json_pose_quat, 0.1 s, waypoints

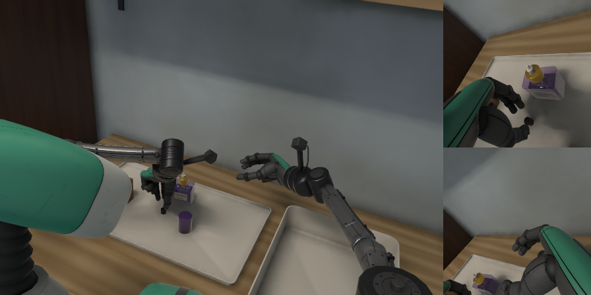R 679 -226 142, 3 91 -41, 100 -3 0, 50, tips 15 15 124, 23 79 126, 7 79 126, -10 40 66, -22 39 60. L 612 -29 46, -1 0 -100, -81 -59 0, 26, tips 15 -26 125, 24 -67 126, 6 -68 125, -10 -40 66, -21 -39 59. Base. Camera -111 -278 638, 87 13 -48, 19 -98 9
{"right": {"position": [0.679, -0.226, 0.142], "rotation": [0.379, -0.602, -0.584, -0.391], "gripper": 0.050, "thumb": [0.015, 0.015, 0.124], "index": [0.023, 0.079, 0.126], "middle": [0.007, 0.079, 0.126], "ring": [-0.010, 0.040, 0.066], "little": [-0.022, 0.039, 0.060]}, "left": {"position": [0.612, -0.029, 0.046], "rotation": [0.001, 0.892, -0.452, -0.004], "gripper": 0.026, "thumb": [0.015, -0.026, 0.125], "index": [0.024, -0.067, 0.126], "middle": [0.006, -0.068, 0.125], "ring": [-0.010, -0.040, 0.066], "little": [-0.021, -0.039, 0.059]}, "base": [0.000, 0.000, 0.000]}

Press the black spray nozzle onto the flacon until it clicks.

{"right": {"gripper": 0.051, "little": [-0.021, 0.039, 0.059]}, "left": {"position": [0.612, -0.029, 0.045], "rotation": [0.001, 0.892, -0.452, -0.005], "thumb": [0.016, -0.026, 0.124], "little": [-0.021, -0.039, 0.060]}, "base": [0.000, 0.000, -0.001]}
